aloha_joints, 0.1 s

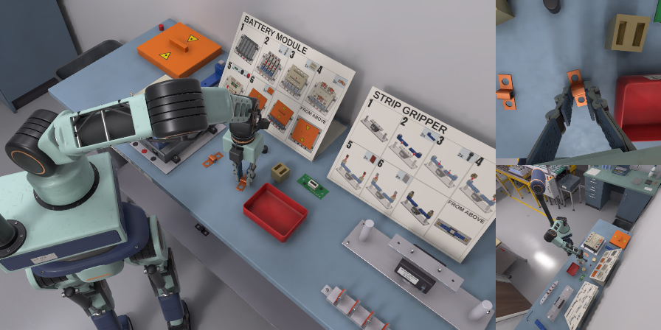R joints -55 -58 -130 113 -67 45 12, 61 -441 875, -1 0 -100, -71 -70 1, 21. Torso joints 447. Base. Camera -651 -237 1914, 58 -17 -80, -30 -96 0
[-0.958, -1.006, -2.275, 1.978, -1.176, 0.783, 0.209, 0.15, 0.447, 0.000, 0.000, 0.000]

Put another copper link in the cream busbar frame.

[-0.945, -0.988, -2.255, 1.984, -1.157, 0.796, 0.197, 0.09, 0.447, 0.000, 0.000, 0.000]
